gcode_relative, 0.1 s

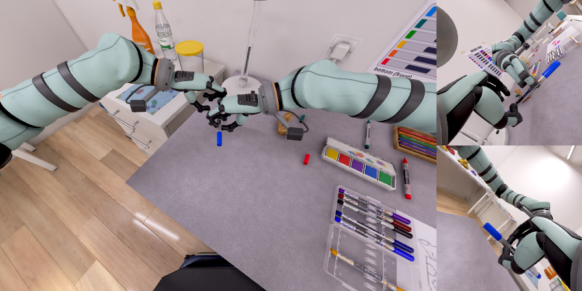R 519 3 113, 0 49 -87, 5 87 49, 1, tips 15 28 90, 16 46 91, 6 37 53. L 568 7 132, -1 -50 -87, 0 87 -50, 10, tips 15 -23 91, 14 -56 92, 5 -36 62. Base. Head 0 33. Camera 291 0 384, 54 0 -84, 0 -100 0

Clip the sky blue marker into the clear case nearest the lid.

T1 G91 G1 X0.0 Y0.0 Z0.0 A0.0 B0.0 C0.0 S0.2
T2 G91 G1 X0.0 Y0.0 Z0.0 A0.0 B0.0 C0.0 S10.4
